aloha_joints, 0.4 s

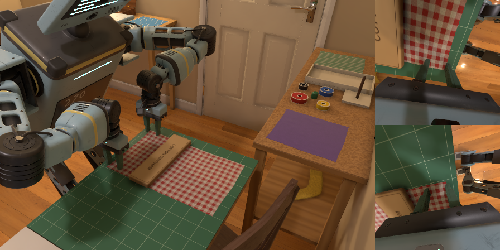R joints 120 34 -103 137 -102 82 15, 323 -111 17, 1 0 -100, -100 0 -1, 38. L joints 124 32 -107 137 80 -78 15, 322 109 20, 0 1 -100, -100 1 0, 38. Torso joints 341. Base. Camera 932 -669 715, -42 71 -56, 86 51 1
[2.166, 0.559, -1.860, 2.385, 1.404, -1.367, 0.259, 0.34, 2.088, 0.591, -1.797, 2.394, -1.782, 1.426, 0.254, 0.34, 0.341, 0.000, 0.000, 0.000]

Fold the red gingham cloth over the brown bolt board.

[2.160, 0.554, -1.885, 2.353, 1.388, -1.346, 0.235, 0.25, 2.075, 0.589, -1.806, 2.360, -1.795, 1.415, 0.233, 0.26, 0.341, 0.000, 0.000, 0.000]
